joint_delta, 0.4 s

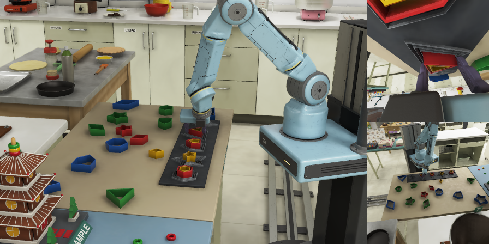R joints -9 41 -26 133 -36 20 -52, 385 -152 835, -18 -40 -90, 91 -41 0, 51. Torso joints 511. Base. Camera 919 1495 1527, -25 -90 -36, -96 27 0

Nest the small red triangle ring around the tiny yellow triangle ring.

R508497507498501505493515 B500500500
